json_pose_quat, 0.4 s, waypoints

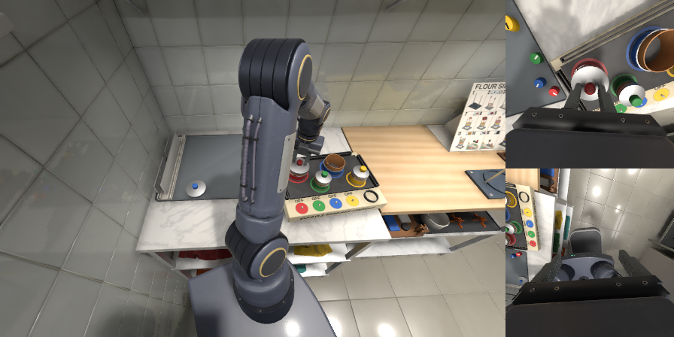R 369 -79 463, 0 0 -100, 0 -100 0, 110. L 347 458 136, 0 0 -100, 72 -69 0, 32. Base. Head 68 52. Camera 0 71 717, 23 57 -79, 93 -37 0
{"right": {"position": [0.369, -0.079, 0.463], "rotation": [0.001, 1.000, 0.000, -0.001], "gripper": 0.110}, "left": {"position": [0.347, 0.458, 0.136], "rotation": [0.001, 0.919, 0.393, -0.001], "gripper": 0.032}, "base": [0.000, 0.000, 0.000], "head": [1.186, 0.909]}

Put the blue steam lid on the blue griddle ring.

{"right": {"rotation": [0.000, 1.000, 0.000, -0.001]}, "left": {"position": [0.297, 0.467, 0.176], "rotation": [-0.001, 0.920, 0.392, 0.000], "gripper": 0.034}, "head": [1.184, 0.908]}
